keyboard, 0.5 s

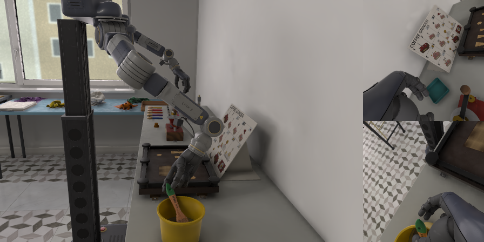R -25 428 777, -35 52 -78, -39 68 62, 36, tips 15 21 124, 24 72 125, 7 72 126, -10 40 66, -22 39 60. L 6 264 1664, 0 100 0, -83 0 56, 30, tips 15 -24 124, 24 -69 126, 6 -69 125, -10 -40 66, -21 -39 60. Base. Camera 555, 1 26 96, 100 -2 0

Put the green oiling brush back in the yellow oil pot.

R> a30 r42 w25 i2 q3 l3
